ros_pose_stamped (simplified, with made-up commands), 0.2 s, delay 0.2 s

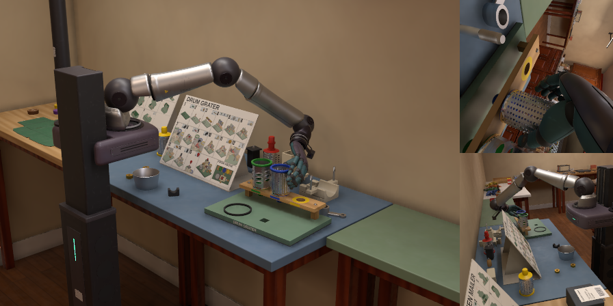R 383 -437 1000, -81 21 -55, -20 -98 -7, 82, tips 15 -1 125, 21 95 125, 4 95 125, -13 95 122, -27 94 107. Base. Camera -1103 -1706 1759, 66 68 -32, 72 -70 0
pose: {position: {x: 0.3829, y: -0.4369, z: 1.0002}, orientation: {x: -0.878, y: 0.071, z: 0.466, w: 0.080}}
gripper: {position: 0.0816}
thumb: {thumb_x: 0.0150, thumb_y: -0.0015, thumb_z: 0.1246}
index: {index_x: 0.0210, index_y: 0.0952, index_z: 0.1255}
middle: {middle_x: 0.0043, middle_y: 0.0951, middle_z: 0.1253}
ring: {ring_x: -0.0126, ring_y: 0.0954, ring_z: 0.1218}
little: {little_x: -0.0272, little_y: 0.0939, little_z: 0.1074}
base: {forward: 0.0000, left: 0.0000, turn_left: 0.000}

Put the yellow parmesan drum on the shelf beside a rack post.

pose: {position: {x: 0.4117, y: -0.4427, z: 1.0411}, orientation: {x: -0.880, y: 0.043, z: 0.468, w: 0.068}}
gripper: {position: 0.0817}
thumb: {thumb_x: 0.0151, thumb_y: -0.0019, thumb_z: 0.1246}
index: {index_x: 0.0209, index_y: 0.0961, index_z: 0.1255}
middle: {middle_x: 0.0039, middle_y: 0.0960, middle_z: 0.1253}
ring: {ring_x: -0.0126, ring_y: 0.0956, ring_z: 0.1218}
little: {little_x: -0.0277, little_y: 0.0952, little_z: 0.1068}
